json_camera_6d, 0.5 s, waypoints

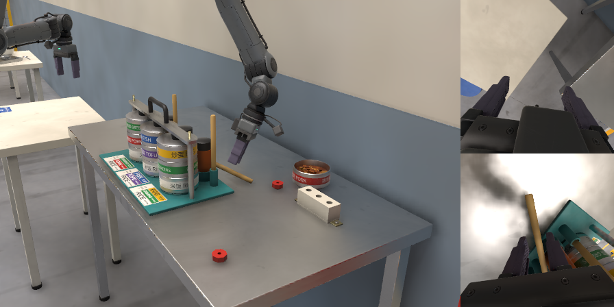R 14 16 1329, -39 90 18, -23 9 -97, 32. L -688 -340 1896, 0 93 38, 84 21 -51, 94. Base. Camera 583, 0 -93 -38
{"right": {"position": [0.014, 0.016, 1.329], "rotation": [0.890, 0.423, -0.170, -0.228, 0.092, -0.969], "gripper": 0.032}, "left": {"position": [-0.688, -0.340, 1.896], "rotation": [0.549, -0.313, 0.775, 0.836, 0.210, -0.507], "gripper": 0.094}, "base": [0.000, 0.000, 0.000]}

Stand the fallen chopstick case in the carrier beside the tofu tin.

{"right": {"position": [0.000, 0.047, 1.336], "rotation": [0.891, 0.422, -0.170, -0.229, 0.093, -0.969], "gripper": 0.000}, "left": {"position": [-0.688, -0.340, 1.896], "rotation": [0.550, -0.313, 0.774, 0.835, 0.210, -0.508], "gripper": 0.094}, "base": [0.000, 0.000, 0.000]}
